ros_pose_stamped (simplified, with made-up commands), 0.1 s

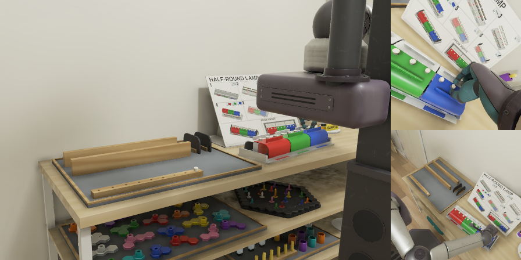R 471 -436 76, 0 0 -100, 99 11 0, 7, tips 15 31 125, 15 63 125, 7 43 74, -10 41 66, -21 39 59. Base. Camera -440 708 369, 81 -54 -22, -55 -83 1
pose: {position: {x: 0.4709, y: -0.4360, z: 0.0760}, orientation: {x: -0.667, y: -0.745, z: 0.000, w: 0.001}}
gripper: {position: 0.0068}
thumb: {thumb_x: 0.0149, thumb_y: 0.0312, thumb_z: 0.1245}
index: {index_x: 0.0152, index_y: 0.0627, index_z: 0.1253}
middle: {middle_x: 0.0067, middle_y: 0.0432, middle_z: 0.0739}
ring: {ring_x: -0.0097, ring_y: 0.0407, ring_z: 0.0661}
little: {little_x: -0.0213, little_y: 0.0390, little_z: 0.0595}
base: {forward: 0.0000, left: 0.0000, turn_left: 0.000}

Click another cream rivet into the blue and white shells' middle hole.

pose: {position: {x: 0.4708, y: -0.4360, z: 0.0758}, orientation: {x: -0.667, y: -0.745, z: 0.000, w: 0.001}}
gripper: {position: 0.0000}
thumb: {thumb_x: 0.0149, thumb_y: 0.0360, thumb_z: 0.1245}
index: {index_x: 0.0152, index_y: 0.0588, index_z: 0.1253}
middle: {middle_x: 0.0067, middle_y: 0.0432, middle_z: 0.0740}
ring: {ring_x: -0.0098, ring_y: 0.0407, ring_z: 0.0662}
little: {little_x: -0.0208, little_y: 0.0391, little_z: 0.0595}
base: {forward: 0.0000, left: -0.0002, turn_left: 0.000}
